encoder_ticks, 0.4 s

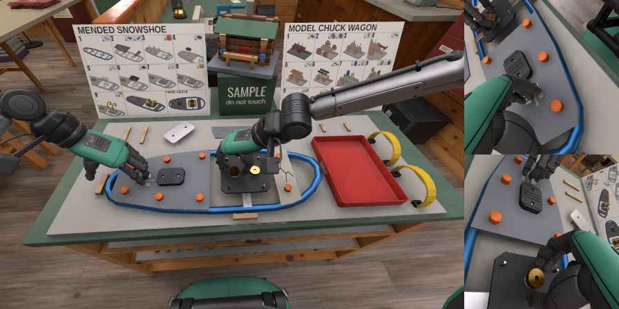R joints 127 39 -134 122 87 -22 14, 412 -32 881, 0 -1 -100, 41 91 0, 31, tips 15 24 125, 24 70 125, 7 70 125, -10 40 66, -21 40 59. L joints 32 65 -24 116 89 -88 -54, 397 265 883, 0 23 -97, 0 97 23, 96, tips 15 12 123, 21 -106 124, 4 -107 125, -13 -107 122, -28 -104 102. Torso joints 232. Base. Head -3 43. Camera 139 -5 1278, 63 -4 -78, -6 -100 1
3490,2493,520,3436,3038,1803,2211,31,15,24,125,24,70,125,7,70,125,-10,40,66,-21,40,59,2414,2785,1777,3366,3066,1044,1433,96,15,12,123,21,-106,124,4,-107,125,-13,-107,122,-28,-104,102,232,0,0,2048,2008,2538

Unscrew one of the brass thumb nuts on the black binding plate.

3343,2527,689,3523,2620,1470,2864,32,15,24,125,23,71,125,7,70,125,-10,40,66,-21,40,59,2422,2780,1760,3363,3045,1034,1439,96,15,12,123,21,-106,124,3,-109,127,-13,-107,122,-28,-104,102,231,0,0,2048,2008,2538
